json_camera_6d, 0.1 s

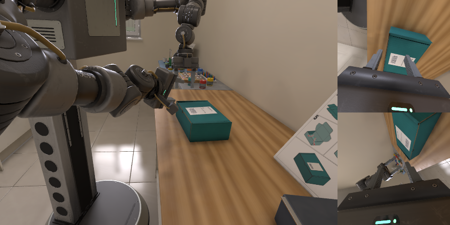R 24 -74 625, 51 -5 86, -41 86 29, 60. L 70 -120 828, 0 98 19, 98 -3 18, 60. Base. Camera 366, 5 -92 -39
{"right": {"position": [0.024, -0.074, 0.625], "rotation": [0.755, 0.502, -0.421, -0.412, 0.863, 0.291], "gripper": 0.060}, "left": {"position": [0.070, -0.120, 0.828], "rotation": [-0.182, -0.184, 0.966, 0.983, -0.031, 0.179], "gripper": 0.060}, "base": [0.000, 0.000, 0.000]}

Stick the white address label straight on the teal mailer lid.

{"right": {"position": [0.024, -0.076, 0.620], "rotation": [0.756, 0.501, -0.422, -0.412, 0.864, 0.288], "gripper": 0.060}, "left": {"position": [0.059, -0.149, 0.853], "rotation": [-0.182, -0.187, 0.965, 0.983, -0.029, 0.180], "gripper": 0.063}, "base": [0.000, 0.000, 0.000]}
